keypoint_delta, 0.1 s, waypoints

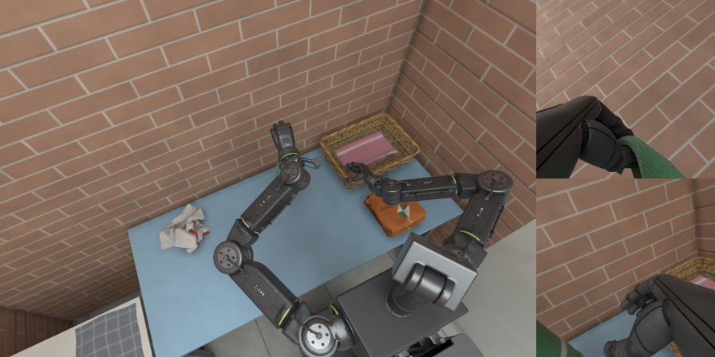R 231 1039 651, -84 50 22, 26 0 97, 44, tips 12 11 105, 17 67 106, 3 68 105, -11 68 102, -24 70 92. L -8 759 655, -17 57 80, 13 82 -56, 0, tips 12 -29 105, 18 -40 105, 6 -42 107, -10 -38 102, -24 -40 92. Base. Camera 1328, -6 85 52, 100 7 0

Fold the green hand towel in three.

R500500501502500503499500494t500500500i501499500m500500500r500499501l500500500 L501500500t503473488i498514493m498511494r500500500l500499500 B500499500
